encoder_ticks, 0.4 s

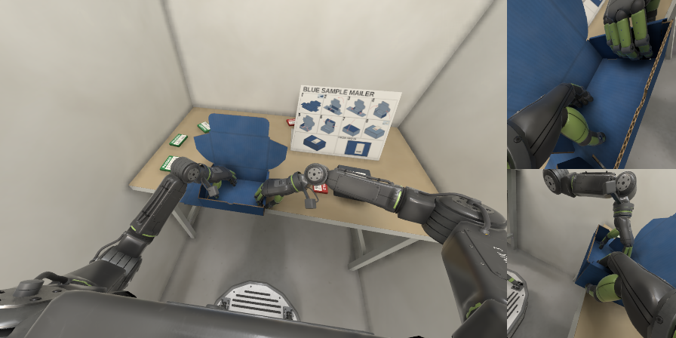R joints 65 35 -89 92 110 -41 -46, 409 1 27, -14 22 -97, 8 97 21, 5, tips 14 42 123, 20 62 125, 4 63 124, -13 63 121, -26 74 109. L joints 18 27 -19 107 40 -77 -11, 470 169 17, 1 0 -100, -79 61 0, 69, tips 15 -5 125, 21 -89 125, 4 -89 125, -12 -90 122, -27 -91 108. Torso joints 419. Base. Head 7 49. Camera 95 9 586, 66 8 -75, 12 -99 0
2784,2441,1031,3100,3297,1583,1524,5,14,42,123,20,62,125,4,63,124,-13,63,121,-26,74,109,2252,2353,1834,3266,2507,1175,1922,69,15,-5,125,21,-89,125,4,-89,125,-12,-90,122,-27,-91,108,419,0,0,2048,2124,2602

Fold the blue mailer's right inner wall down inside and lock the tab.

2789,2373,1047,2952,3429,1436,1501,0,18,60,115,21,58,123,3,63,124,-13,61,121,-27,70,109,2240,2350,1830,3245,2506,1193,1910,72,14,-10,125,20,-90,125,3,-101,126,-13,-90,122,-27,-91,108,417,0,0,2048,2124,2602
